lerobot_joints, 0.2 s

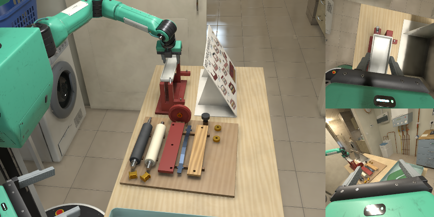R joints -5 47 51 125 -68 75 -20, 430 -426 446, 69 71 -16, 70 -70 -11, 110. L joints 92 78 -102 102 -114 89 115, 516 593 184, 1 40 -92, 100 -3 0, 55. Torso joints 707. Base. Camera 737 -846 984, -15 79 -60, 99 14 -7
{"right_j1.pos": -4.9, "right_j2.pos": 47.1, "right_j3.pos": 50.9, "right_j4.pos": 125.4, "right_j5.pos": -68.0, "right_j6.pos": 74.6, "right_j7.pos": -19.7, "right_grip.pos": 100, "left_j1.pos": 91.6, "left_j2.pos": 78.2, "left_j3.pos": -102.4, "left_j4.pos": 101.9, "left_j5.pos": -113.8, "left_j6.pos": 88.8, "left_j7.pos": 114.7, "left_grip.pos": 50, "t1.pos": 706.9, "forward.pos": 0.0, "left.pos": 0.0, "turn_left.pos": 0.0}

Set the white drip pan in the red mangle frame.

{"right_j1.pos": -4.8, "right_j2.pos": 47.1, "right_j3.pos": 50.8, "right_j4.pos": 125.4, "right_j5.pos": -68.0, "right_j6.pos": 74.5, "right_j7.pos": -19.7, "right_grip.pos": 100, "left_j1.pos": 88.7, "left_j2.pos": 77.5, "left_j3.pos": -103.3, "left_j4.pos": 101.0, "left_j5.pos": -114.9, "left_j6.pos": 85.6, "left_j7.pos": 116.0, "left_grip.pos": 40, "t1.pos": 706.9, "forward.pos": 0.0, "left.pos": -0.2, "turn_left.pos": 0.0}
